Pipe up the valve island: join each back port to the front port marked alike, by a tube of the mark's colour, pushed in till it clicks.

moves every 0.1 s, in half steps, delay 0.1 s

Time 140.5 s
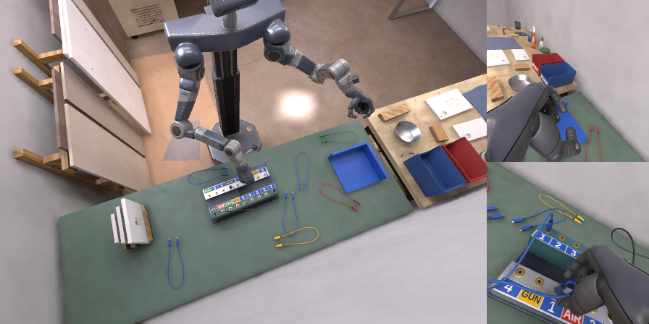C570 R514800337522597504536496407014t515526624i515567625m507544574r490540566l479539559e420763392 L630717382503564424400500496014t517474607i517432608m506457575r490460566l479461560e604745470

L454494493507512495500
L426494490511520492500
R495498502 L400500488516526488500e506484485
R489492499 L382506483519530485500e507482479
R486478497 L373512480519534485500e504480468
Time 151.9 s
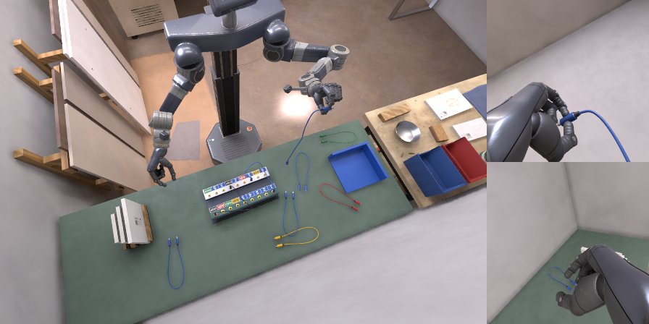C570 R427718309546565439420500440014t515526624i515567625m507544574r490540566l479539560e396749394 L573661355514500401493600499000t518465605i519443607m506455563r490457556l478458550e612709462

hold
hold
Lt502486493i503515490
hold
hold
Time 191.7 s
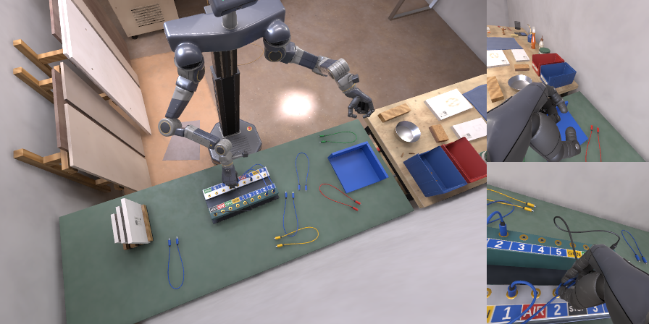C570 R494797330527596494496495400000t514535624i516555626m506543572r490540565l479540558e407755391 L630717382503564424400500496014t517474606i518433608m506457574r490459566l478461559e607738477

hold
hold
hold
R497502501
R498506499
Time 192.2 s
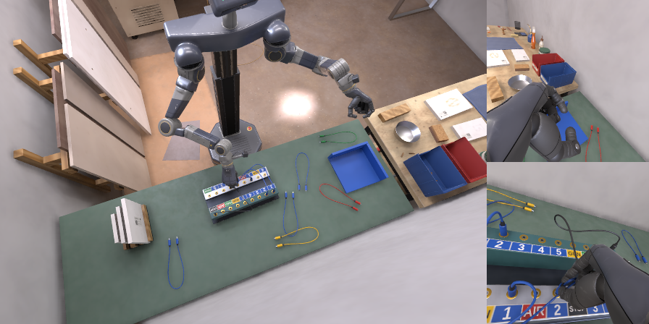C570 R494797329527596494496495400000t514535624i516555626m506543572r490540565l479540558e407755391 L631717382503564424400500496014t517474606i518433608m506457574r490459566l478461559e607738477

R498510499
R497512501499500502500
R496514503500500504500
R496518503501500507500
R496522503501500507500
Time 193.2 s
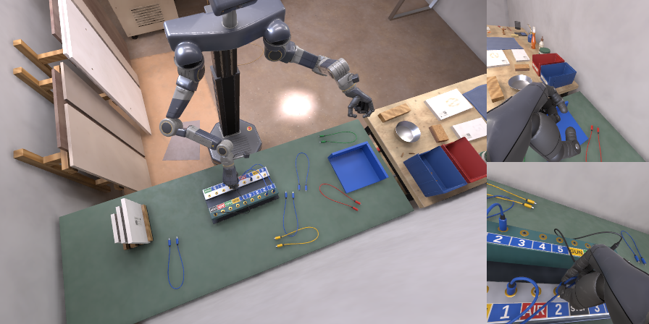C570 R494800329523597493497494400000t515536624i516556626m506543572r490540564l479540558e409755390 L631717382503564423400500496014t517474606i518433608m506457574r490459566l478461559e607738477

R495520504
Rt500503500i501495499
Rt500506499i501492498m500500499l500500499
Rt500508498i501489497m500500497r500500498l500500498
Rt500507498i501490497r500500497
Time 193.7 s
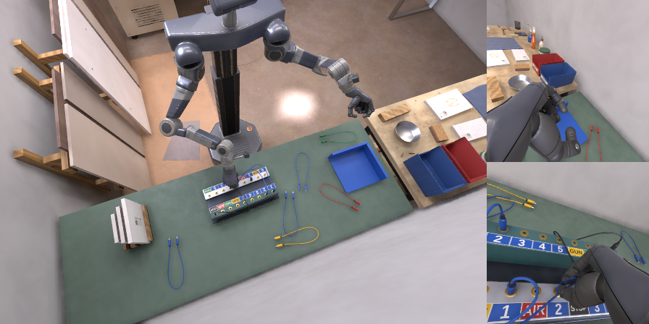C570 R494800329523597493497494400000t516537624i516556627m506544570r490541562l479540556e409755390 L631717382503564423400500496014t517474606i518433608m506457574r490459566l478461559e607738477

Rt500505498i501491497m500500497l500501498
Rt500504499i501493498
Rt500504499m500501500
Rt500504499i501494498m500500502r500500501l501500501
R495522504t500503499i501495498r500500502l501499502
R494524506t500503500m500500503
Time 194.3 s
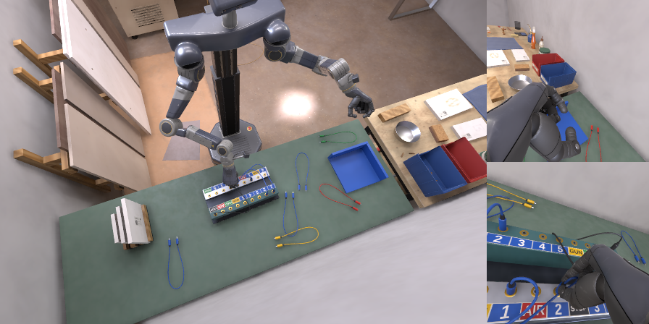C570 R494800329523597493496494400000t515537624i516556627m506544568r490541560l478541554e409755390 L631717382503564424400500496014t517474606i518433608m506457574r490459566l478461559e607738477

R494528506m500500502r500500502l500499502
R494534506t500505499i501491498
R494538506t500508498i502489497m500500498r499500499l500500499
R495526504t500508498i502489497m500500497r499501498l500501498
R496518507t500507498i501491497
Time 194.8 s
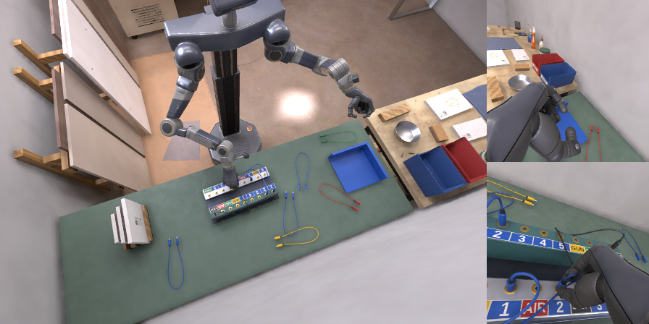C570 R494803329522597493497493400000t515535625i516557627m506544570r490541562l479539557e409756391 L631717382503564424400500496014t517474606i518433608m506457574r490459566l478461559e607738477

R497506505503502499500t500506499i500492498
R499494502i501492498m500500501
R500486500t501505499i501492498m500500502r501500501l501500501
R500482500r501500502l501499501
Rm500500502r500499502l501499502
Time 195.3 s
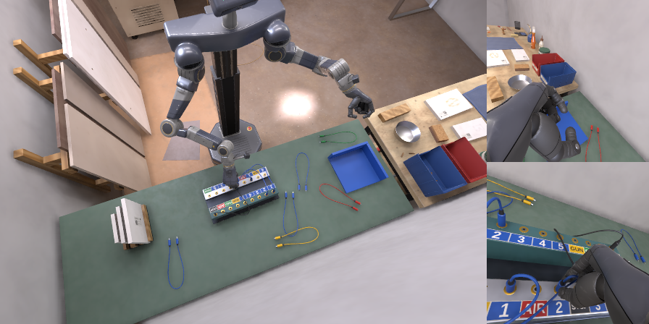C570 R494802329522597494496494400000t513535625i516556627m506544569r490541561l479540555e409756390 L630717381503564424400500496014t517474606i518433608m506457574r490459566l478461559e607738477

hold
Rm500500502r500500501
Rr500500501l500500501
Rt501503499i501496499r500500501
Rt501499500i500501500m500500501r500500502l500500501
Rt501494500i499507500m500500502r500500502l500500502
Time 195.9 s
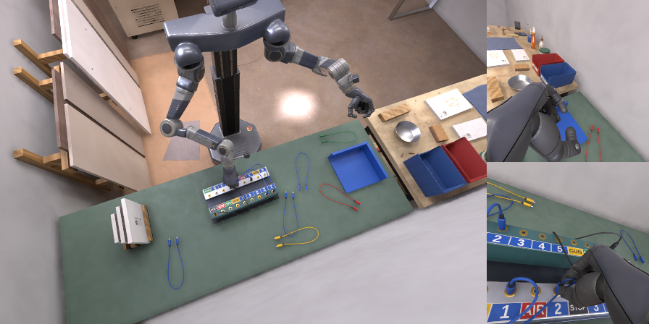C570 R494800329522597494496494400000t514537625i516555626m506544572r490541564l479539558e409755390 L630717382503564424400500496014t517474606i518433608m506457574r490459566l478461559e607738477

Rt501492500i499510499m500500503r500500502
Rt501492500i499510499m500500502
Rt500496499i499506499
Rt500499500
hold
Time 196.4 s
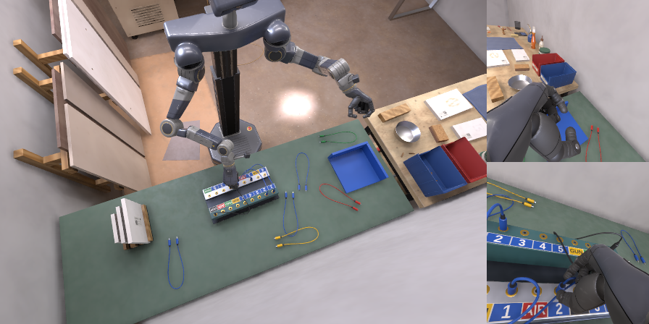C570 R494800330522597494496494400011t515528624i515565625m506544574r490541566l478539559e409755390 L631717382503564424400500496014t517474606i518433608m506457574r490459566l478461559e607738477

hold
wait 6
R499498502t500504499i500499500e505492491
R503498504t500507500i500496501
Rt500506500
Rt500504500i501495500
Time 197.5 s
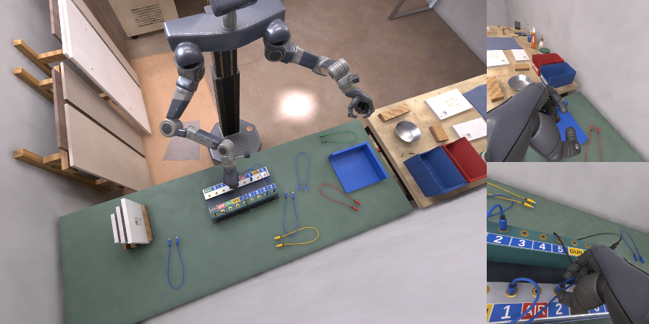C570 R495800330522597494496494400007t515532624i515564625m506544574r490541566l478539559e409754390 L631717382503564424400500496014t517474606i518433608m506457574r490459566l478461559e607738477

Rt500501499i501496499
Rt500505498i501493498m500500499
Rt500503500i500496500m500499500
Rt500502500i500498500
Rt501505499i501494498m500500498r500500498l501500498
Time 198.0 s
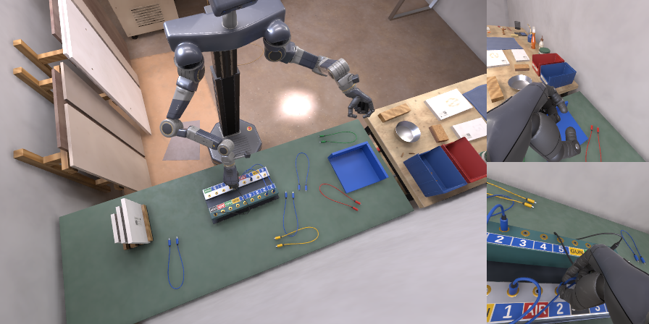C570 R495800330522597494496494400000t515537624i516557626m506543574r490541566l478539559e410755390 L631717382503564424400500496014t517474606i518433608m506457574r490459566l478461559e607738477

Rt501510496i502489495m500500497r500500497
Rt501510496m500500497l501500497
Rt501511496i502489496m500500497r500500497
Rm500500497r500500497l501500498
Rm500500497l500500498
Rm500500497r500500497l500500498
R496500503503500499500
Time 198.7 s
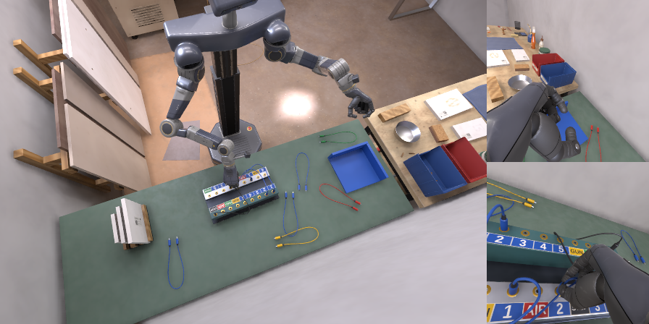C570 R495800330522597494496494400000t515538623i516556625m506544569r490540561l479539555e410755390 L631717382503564424400500496014t517474606i518433608m506457574r490459566l478461559e607738477

R494504503504500500500m500500497r500501497l500501498
R494510503504500500500
R494514503m500500497r500501498l500501498
R494518503
R494522503
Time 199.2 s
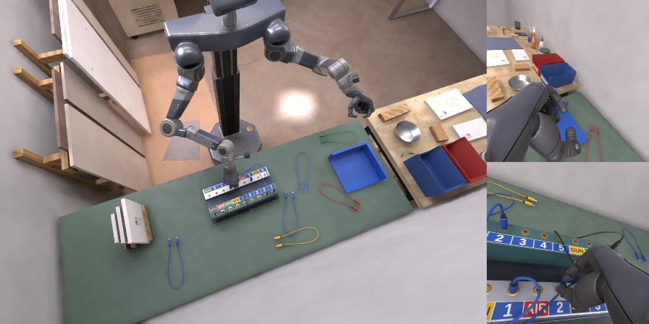C570 R494801330523597495496496400000t516539623i517556625m506544564r490541557l479541552e409755390 L631717382503564423400500496014t517474606i518433608m506457574r490459566l478461559e607738477

R494522503m500501498r499501499l500501499
hold
hold
R492524502
R489528503
R490536506
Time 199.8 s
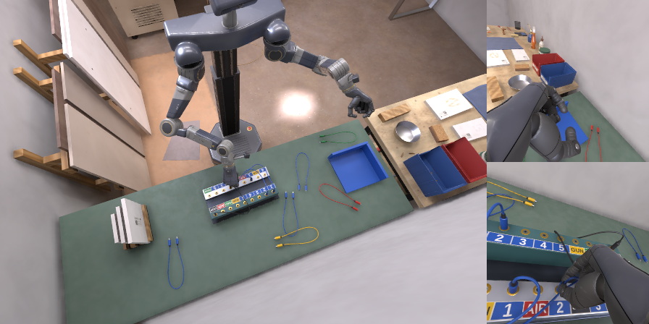C570 R494801330524597495496496400000t516539623i517556625m506545563r490542556l478542551e409755391 L631717382503564424400500496014t517474606i518433608m506457574r490459566l478461559e607738477

R490542506t499507498i501491497r500501500
R491542504t499504499i501493498m500500502r500500501l501500501
R492540507
R494528506m500499504r500499503l501499502
R495514504
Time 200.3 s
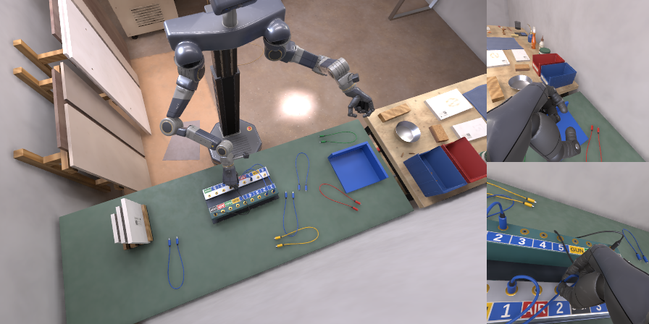C570 R494801330524597494496495400000t518540623i517558625m506545564r490542557l479541552e409756391 L631717382503564423400500496014t517474606i518433608m506457574r490459566l478461559e607738477

R497504505e507492488
R499496506
R497496505
Rt499506498i501491497
Rt499507498i501490497m500501499r500501499
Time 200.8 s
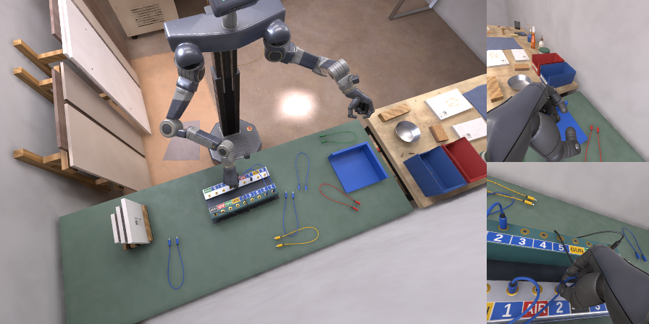C570 R494801330523597496496497400000t517539623i517557625m506544567r490541559l479541553e409754389 L631717381503565424400500496014t517474606i518433608m506457574r490459566l478461559e607738477

Rt499509497i501488496m500501498l500500499
Rl500501499
Rt500504498i501493497m500500501r500500501l500500501
Rt499496500i500501499m500501504r500498503
Rt499490501i499507500m500500505r500499503l501498506
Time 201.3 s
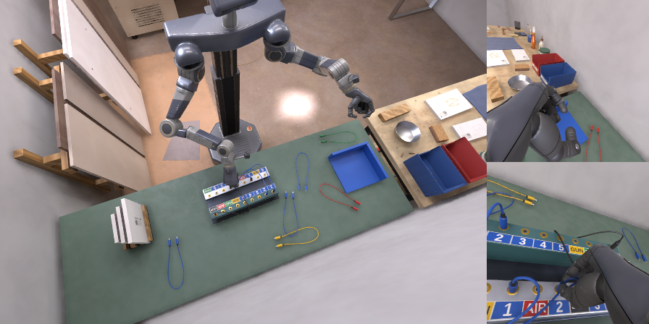C570 R494800330522597496496497400000t516539623i516557625m507545565r490542559l478541553e409754389 L631717382503564424400500496014t517474606i518433608m506457574r490459566l478461559e607738477

Rt499490501i499508500l500499505
Ri499507500m500500503r500500502l500499504
Ri500503500r500500502
Rt500499500m500500502r500500502l501500501
Rr500500502
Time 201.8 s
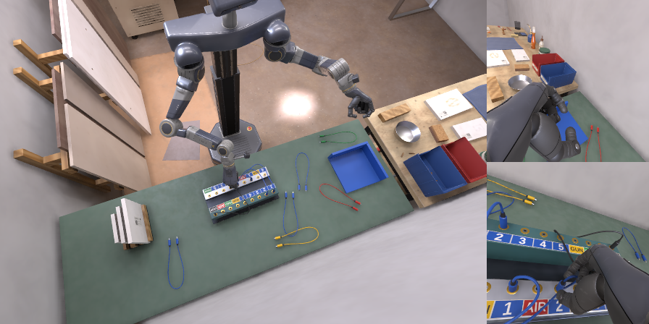C570 R494801330522597496496497400012t515529624i516565625m507545572r490541563l479539559e409754390 L631717382503564424400500496014t517474606i518433608m506457574r490459566l478461559e607738477

Rm500500501r500500502
Rm500499501
hold
Rm500499501r500499501
Rm500499501
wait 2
R500498500t500504500i500496500
R501496498
R501498498t500504500
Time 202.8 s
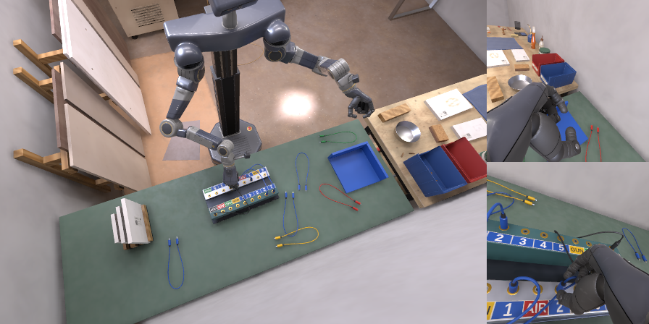C570 R495800330522597496496497400007t515531624i516563625m507543574r490540566l479539559e410754389 L631717382503564424400500496014t517474606i518433608m506457574r490459566l478461559e607738477

R498500499t500504500i500496500
Ri500496500
Rt500503500i500496500
Rt500504500i501496500
Rt499500500i500499500
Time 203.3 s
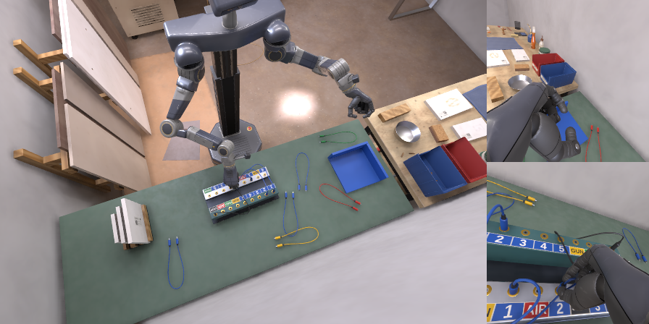C570 R495800330522597496496497400001t515535624i516558625m507543574r490540566l479539559e410754389 L631717382503564424400500496014t517474606i518433608m506457574r490459566l478461559e607738477

Rt500504499i501495499m500500499r500500499l500500499
Rt501508497i501491497m500500497r500500497l500500497
Rt501511496i502488495
Rt501511496i502488495m500500497r500500497
Ri502489496m500500497r500500497l501501498
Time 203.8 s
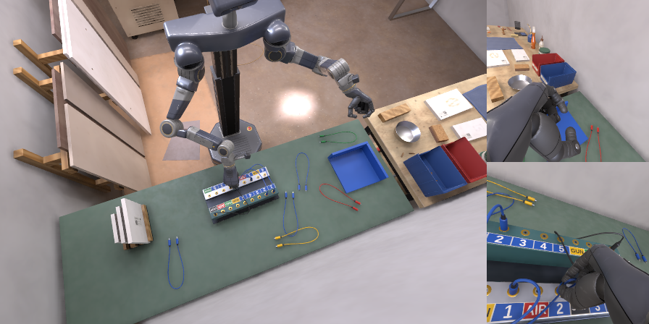C570 R495800330522597496496497400000t515538623i516555625m507543571r490540563l479539557e410754389 L631717382503564424400500496014t517474606i518433608m506457574r490459566l478461559e607738477

Rm500500497l501501498
Rm500500497r500500497l501501498
R495500504m500500497r500500497l500500498
R493502505
R493508505m500500497r500501498l500500498
R495514504
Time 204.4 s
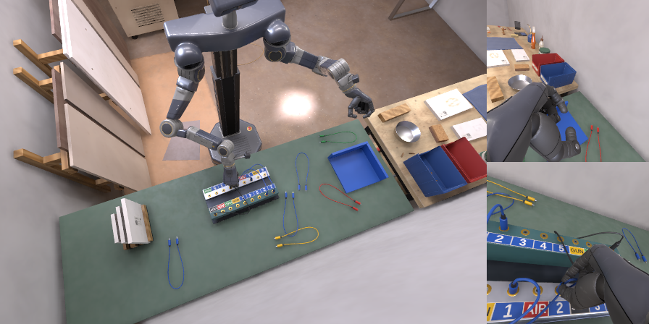C570 R494800330523597496496497400000t515538623i516556625m507543566r490540559l479540553e409754390 L631717382503564424400500496014t517474606i518433608m506457574r490459566l478461559e607738477

R495518504
R495520504m500501498r499501499l500501499
R495520504
hold
Rr500501499l500501499
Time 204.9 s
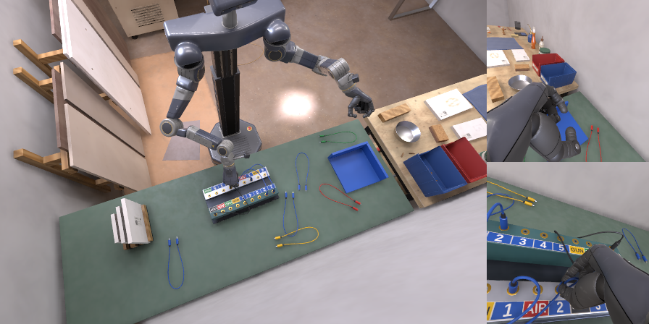C570 R494801330523597495496496400000t516539623i516556625m507544563r490541557l478541552e409755390 L631717382503564423400500496014t517474606i518433608m506457574r490459566l478461559e607738477

hold
R494520503
R492522502
R491528504
R491536504
R490542506
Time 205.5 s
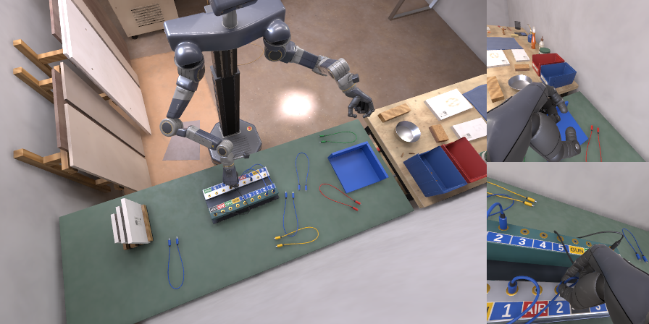C570 R494801330524597495496495400000t517539623i517556625m507545563r490542556l478542551e409755391 L631717382503564423400500496014t517474606i518433608m506457574r490459566l478461559e607738477

R492544507t499503499i501494498m500500501r500501501l501499501
R492542507m500500502r500500502l501499502
R494528506t498502500m500500503
R496514507e508494489
R497504505m500499502r500500502l500499502
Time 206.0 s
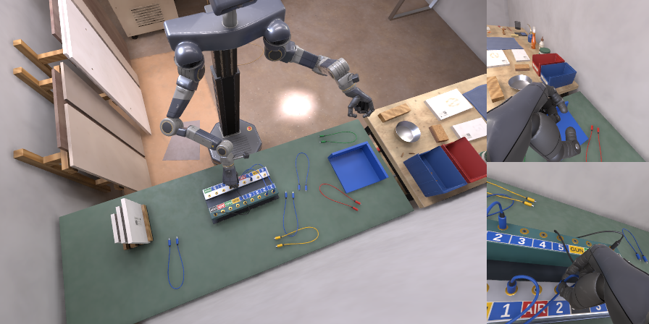C570 R494801330524597495496495400000t518540622i517558625m507544565r490542558l479541553e409756391 L631717382503564423400500496014t517474606i518433608m506457574r490459566l478461559e607738477

R498494504
R499494506
Rt499505499i501491498
Rt500507498i501490497r500500499l500500499
Ri501489496m500501499r500500498l500501498
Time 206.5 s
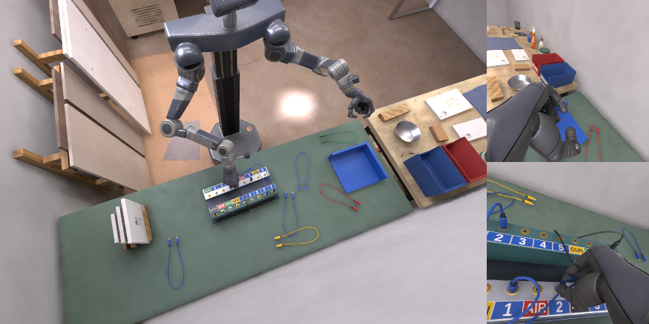C570 R494800330522597496496497400000t516539623i517557626m507544567r490542560l478540554e409754389 L631717382503564424400500496014t517474606i518433608m506457574r490459566l478461559e607738477

Rt500508497i501488496
Rt500504498i501493497m499500501r500500501l501500501
Rt499496500i500502499r500499505l501499504
Rt499491501i499507500m500498505r500499504l501497504
Rt499490501i499508500m500498505l500499505
Ri498507500r500500502
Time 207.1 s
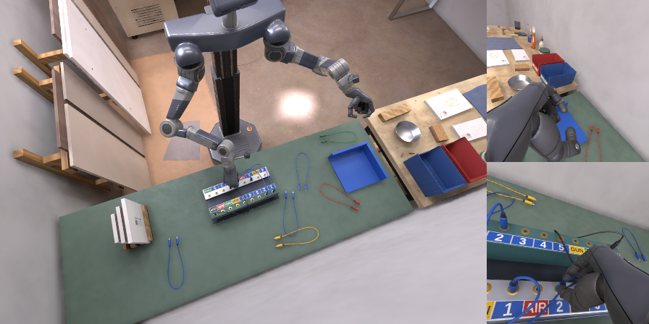C570 R494800330522597496496497400003t515534624i516561625m506543569r490541562l479539557e409754389 L631717382503564424400500496014t517474606i518433608m506457574r490459566l478461559e607738477

Rt500497500i500503500m500500502l500500502
Ri500501500m500501502r500500502
Rr500500502
Ri500499500
Rm500501501r500499501
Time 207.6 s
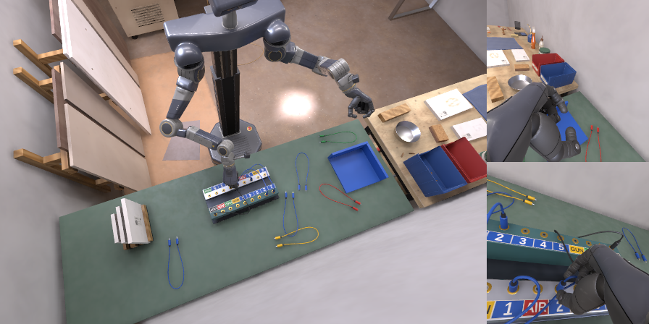C570 R494800330522597496496497400010t515529624i515566625m506543573r490541565l479539559e409754389 L631717382503564424400500496014t517474606i518433608m506457574r490459566l478461559e607738477

Rr500499501
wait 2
R499498497t500504500i500496500
R500498496
Ri500496500
Rt500503500i501496500
Rt500503500i501496500
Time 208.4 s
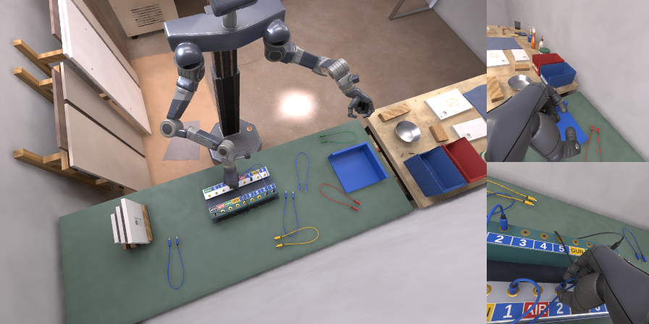C570 R495800330522597496496497400005t515532624i516561625m507544574r490540566l479539559e410754389 L631717382503564424400500496014t517474606i518433608m506457574r490459566l478461559e607738477

Rt499503500i500496500
Rt500503500i500497500
R497500501i500499500
Rt501503499i501496498m500500499r500500499
Rt501507498i501492497m500500497r500500497l500501498
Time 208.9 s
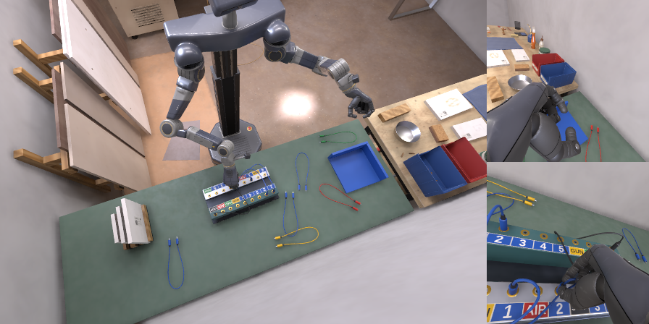C570 R495800329522597496496497400000t515536624i516557625m507544574r490540566l479539559e410754389 L631717382503564424400500496014t517474606i518433608m506457574r490459566l478461559e607738477

Rt501510496i502488495l501500497
Rm500500497r500500497l501501497
Rt501510496i502489496m500500497r500500497l501501498
Rt501510497m500500497r500500497l501501498
Rm500500497r500500497l500500498
R495500504m500500497r500500497l500500498
R493500505
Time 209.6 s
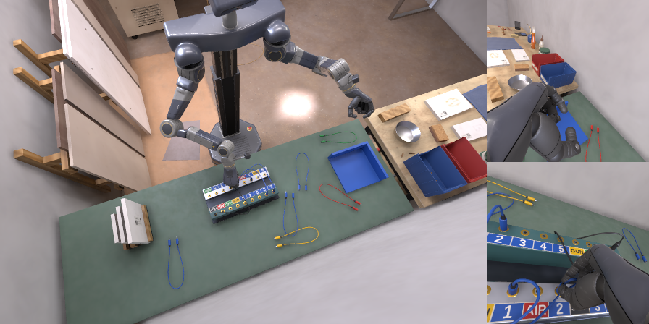C570 R495800329522597496496497400000t516538623i516555625m507544569r491540560l479540555e410754389 L631717382503564424400500496014t517474606i518433608m506457574r490459566l478461559e607738477

R493506505m500500497r500501498l500501498
R495514504
R495518504m500500497r499501498l500501498
R495520504
R495520504
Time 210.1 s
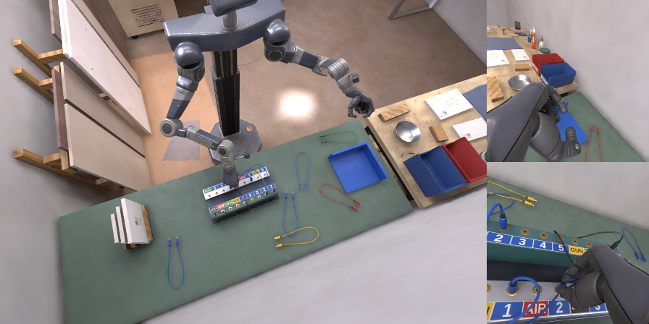C570 R494801330523597495496496400000t516538623i517555625m507544565r490541558l479541552e409755390 L631717382503564423400500496014t517474606i518433608m506457574r490459566l478461559e607738477

Rm500501499r500502499l500501499
R494518503504500502500
hold
hold
R492522502
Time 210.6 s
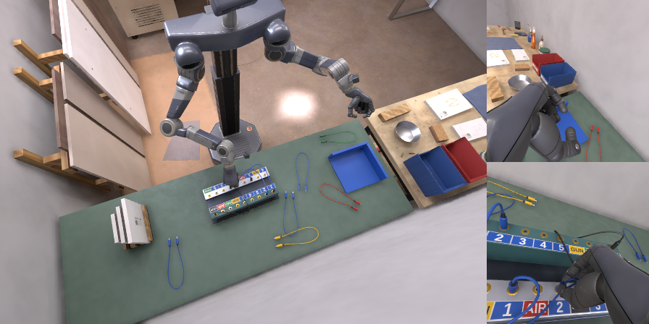C570 R494801330523597496496496400000t517538623i517555625m507545563r490543556l478542551e409755390 L631717382503564424400500496014t517474606i518433608m506457574r490459566l478461559e607738477

R490526502
R489534503
R491542504
R493544505t498504499i500494499m500500501l500499501
R492540507m500499502r500500502l501499502
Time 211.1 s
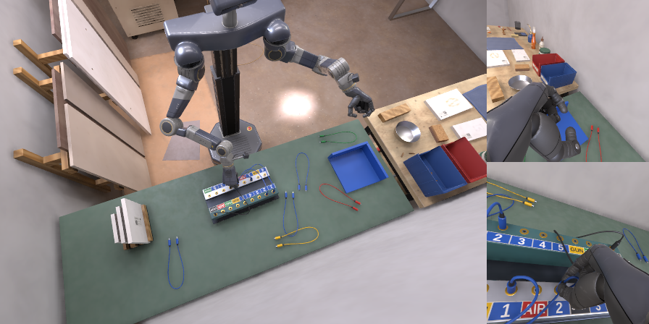C570 R494801329524597494496495400000t518539623i517556625m507545563r490543556l478542551e409756391 L631717383503564423400500496014t517474606i518433608m506457574r490459566l478461559e607738477

R494528508m500499503r500499503l501499503e507500495
R494514506e507496490
R497504505e508494489
R499496506m500500502r500500501l500499501
R499494506
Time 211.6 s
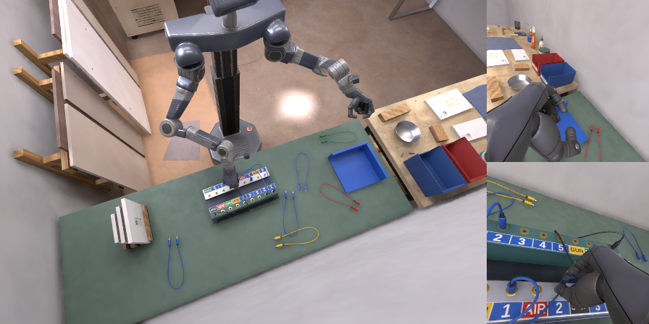C570 R494801330523597496496497400000t517539623i516557626m507544566r490542559l479541554e409755390 L631717381503565424400500496014t517474606i518433608m506457574r490459566l478461559e607738476

R497496505t499505499i502491497
Rt500507498i502490496
Rt500508498i502489496m500500499r500500499l500501499
Rt500509497i502488496m500500497r500501498l500501498
Rt500505499i501492498
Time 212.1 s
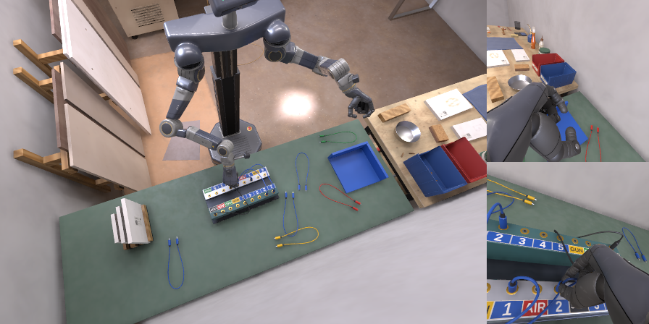C570 R494800330522597497496498400000t516539624i516556626m507544566r490542559l478541553e409754389 L630717382503564424400500496014t517474606i518433608m506457574r490459566l478461559e607738477

Rt500503499i501494498
Rt499500500i500497499m500500502r500499501l501500501
Rt499495500i499503499r500498504l501498503
Rt499491500i499507499m499501506r500497505l501498506
Rt500491500i499508499m499500504r500499506
Ri499507500
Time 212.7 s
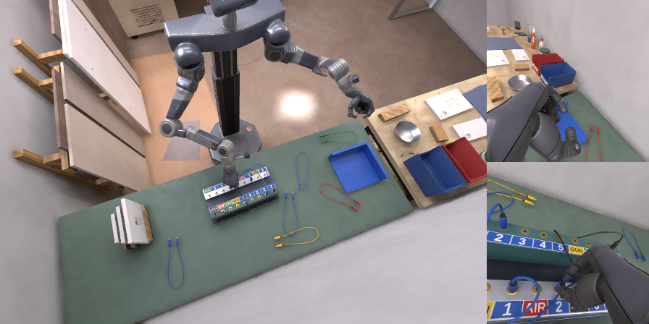C570 R494800330522597497496498400002t515535624i516559625m507544568r490540561l479539555e409754389 L631717382503564424400500496014t517474606i518433608m506457574r490459566l478461559e607738477

Ri499503500m500500502r500501503l500500502
Rm500500502
Rm500500502
Rm500500502
Rm500500502
hold
hold
Rm500500501
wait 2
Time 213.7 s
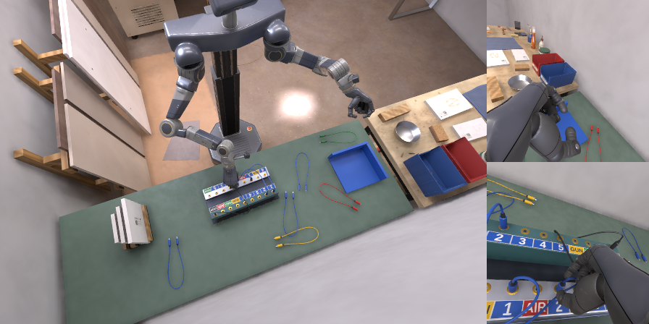C570 R494800330522597497496498400011t515528624i515565625m506544574r490541566l479539559e409754389 L631717382503564424400500496014t517474606i518433608m506457574r490459566l478461559e607738477

R500500500t500504500i501497500
R501500498
hold
Rt500503500i500497500
R497500501t500503500
Ri500497500
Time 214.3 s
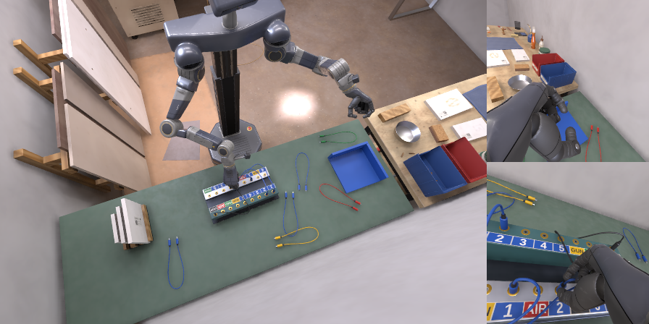C570 R495800330522597497496498400005t516533624i516562625m506544574r490541566l479539559e410754389 L631717382503564424400500496014t517474606i518433608m506457574r490459566l478461559e607738477

Rt500503500i500497500
Rt499503500i500497500
Rt499503500i500497500
Rt500499500i499500500
Rt501504499i501496499m500500499r500500499l500500499
Rt501509497i502491497m500500497r500500497l500500497
Rt501512496i502488496l501500497
